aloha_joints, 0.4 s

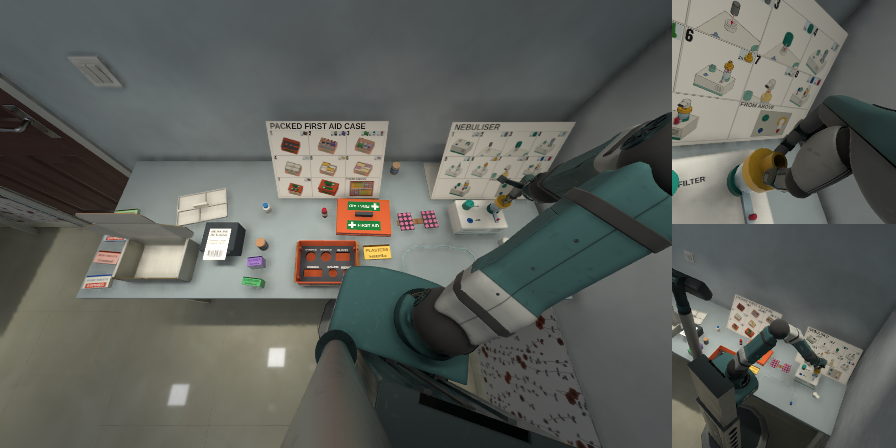R joints 30 31 118 -7 -1, 539 -258 165, 2 -2 -100, 87 -49 3, 7, tips 15 31 125, 17 62 125, 7 45 70. Torso joints 694. Base. Camera -3 190 822, 38 12 -92, 29 -96 0
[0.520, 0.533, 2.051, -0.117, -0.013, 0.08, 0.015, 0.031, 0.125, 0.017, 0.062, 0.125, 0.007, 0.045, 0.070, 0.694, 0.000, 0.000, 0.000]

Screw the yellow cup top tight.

[0.520, 0.533, 2.051, -0.117, -0.013, 0.15, 0.014, 0.026, 0.124, 0.017, 0.067, 0.126, 0.007, 0.045, 0.069, 0.694, 0.000, 0.000, 0.000]
